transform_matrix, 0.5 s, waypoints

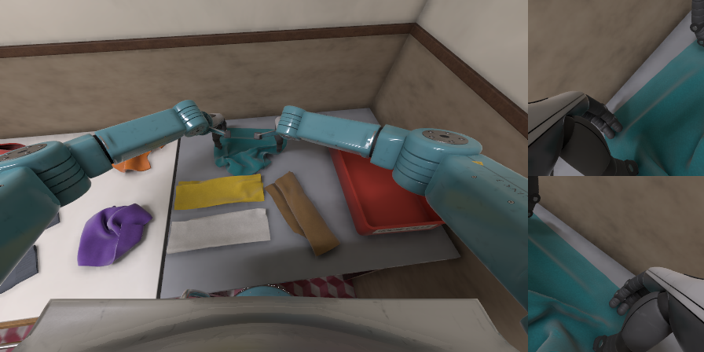R 628 -53 17, 3 4 -100, 100 -5 3, 44, tips 15 17 125, 22 76 126, 4 76 125. L 639 150 21, 3 -4 -100, -100 8 -3, 44, tips 15 -18 124, 21 -76 125, 4 -76 125. Base. Head 0 57. Camera 143 0 554, 54 0 -84, 0 -100 0
right matrix: 0.050 0.998 0.034 0.628 0.998 -0.051 0.039 -0.053 0.041 0.032 -0.999 0.017; gripper: 0.044; thumb: 0.015 0.017 0.125; index: 0.022 0.076 0.126; middle: 0.004 0.076 0.125
left matrix: -0.077 -0.997 0.032 0.639 -0.996 0.075 -0.044 0.150 0.042 -0.035 -0.999 0.021; gripper: 0.044; thumb: 0.015 -0.018 0.124; index: 0.021 -0.076 0.125; middle: 0.004 -0.076 0.125
base: 0.000 0.000 0.000
head: -0.001 1.000

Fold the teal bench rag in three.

right matrix: 0.049 0.998 0.036 0.628 0.998 -0.051 0.041 -0.053 0.042 0.034 -0.999 0.013; gripper: 0.043; thumb: 0.015 0.018 0.125
left matrix: -0.078 -0.996 0.032 0.638 -0.996 0.076 -0.044 0.149 0.042 -0.035 -0.998 0.013; middle: 0.004 -0.077 0.125
